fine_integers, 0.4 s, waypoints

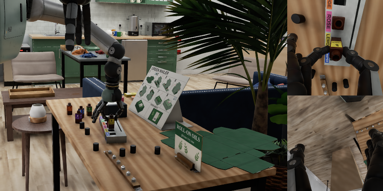R 366 -303 498, 0 0 -100, 0 100 0, 126, tips 0 -75 145, 23 74 147, 0 74 147, -23 74 147. L 429 412 95, -3 11 -99, 98 18 0, 20, tips 0 22 144, 23 -80 144, 0 -16 147, -23 -80 144. Base. Camera 487 -1164 566, 5 97 -22, 100 -5 3
36605,-30321,49839,-7,-31388,19,12610,0,-7535,14507,2303,7367,14672,0,7367,14673,-2303,7366,14673,42860,41247,9493,-19471,-23433,-1089,2041,0,2164,14450,2303,-8010,14448,0,-1647,14659,-2303,-8011,14447,0,0,0

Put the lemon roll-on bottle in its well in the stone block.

36541,-30299,49869,-8,-31396,6,12610,0,-7528,14510,2303,7360,14675,0,7360,14675,-2303,7360,14675,42900,41083,9014,-19605,-23324,-1080,570,0,935,14059,2303,-7972,14466,0,265,13917,-2303,-7973,14465,7,14,2
